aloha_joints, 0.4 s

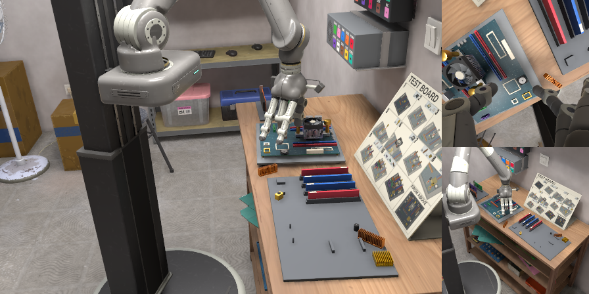R joints -65 44 -45 128 51 39 68, 432 174 112, 0 0 -100, -27 -96 0, 69, tips 0 -47 176, 30 125 157, 0 45 178, -30 118 163. Torso joints 879. Base. Camera 713 -1104 717, -33 83 -46, 94 34 -7
[-1.138, 0.765, -0.785, 2.231, 0.893, 0.686, 1.189, 0.45, 0.000, -0.047, 0.176, 0.030, 0.125, 0.157, 0.000, 0.045, 0.178, -0.030, 0.118, 0.163, 0.879, 0.000, 0.000, 0.000]

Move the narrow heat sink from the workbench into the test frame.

[-1.010, 0.763, -0.780, 2.390, 1.152, 0.612, 1.204, 0.46, 0.000, -0.047, 0.176, 0.030, 0.125, 0.157, 0.000, 0.045, 0.178, -0.030, 0.121, 0.160, 0.879, 0.000, 0.000, 0.001]
